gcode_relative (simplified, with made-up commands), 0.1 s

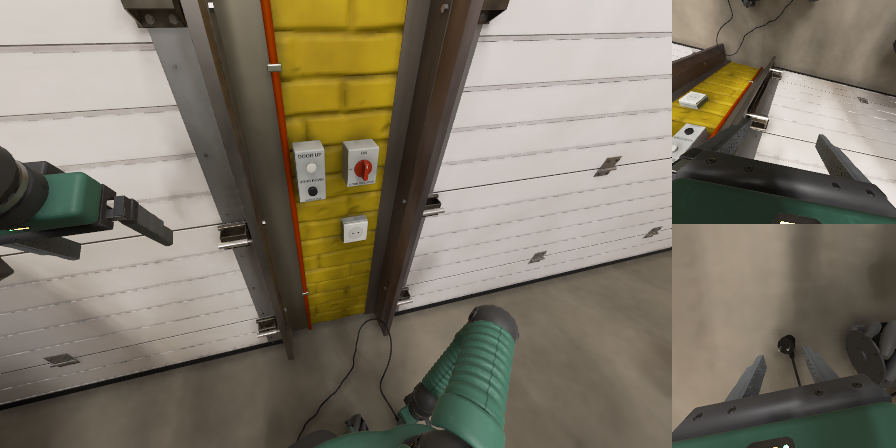R 179 -375 105, 0 0 -100, 4 100 0, 62. L 479 109 942, 48 -13 -87, 26 97 0, 110. Base. Head -29 40. Camera 106 -42 1194, 67 -36 -65, -48 -88 0

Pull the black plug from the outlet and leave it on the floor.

T1 G91 G1 X0.3 Y0.5 Z-7.3
